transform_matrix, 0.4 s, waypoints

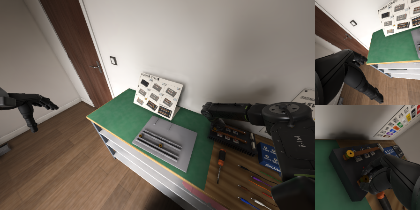R 517 -451 82, -2 1 -100, -21 -98 0, 13, tips 12 26 104, 21 51 105, 5 50 105, -8 35 48, -18 34 44. L 425 332 404, 0 0 -100, -100 0 0, 81, tips 13 10 103, 18 -89 104, 3 -90 105, -11 -90 102, -24 -88 86. Base. Camera 137 -10 664, 75 -10 -65, -13 -99 0
right matrix: 0.977 -0.211 -0.016 0.517 -0.211 -0.977 0.006 -0.451 -0.017 -0.003 -1.000 0.082; gripper: 0.013; thumb: 0.012 0.026 0.104; index: 0.021 0.051 0.105; middle: 0.005 0.050 0.105; ring: -0.008 0.035 0.048; little: -0.018 0.034 0.044
left matrix: 0.000 -1.000 -0.002 0.425 -1.000 0.000 0.000 0.332 0.000 0.002 -1.000 0.404; gripper: 0.081; thumb: 0.013 0.010 0.103; index: 0.018 -0.089 0.104; middle: 0.003 -0.090 0.105; ring: -0.011 -0.090 0.102; little: -0.024 -0.088 0.086
base: 0.000 0.000 0.000

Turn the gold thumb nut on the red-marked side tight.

right matrix: 0.788 -0.616 -0.013 0.519 -0.616 -0.788 0.001 -0.449 -0.011 0.007 -1.000 0.084; gripper: 0.000; thumb: 0.015 0.039 0.100; index: 0.019 0.044 0.103; middle: 0.005 0.046 0.103
left matrix: 0.000 -1.000 -0.002 0.425 -1.000 0.000 0.000 0.331 0.000 0.002 -1.000 0.404
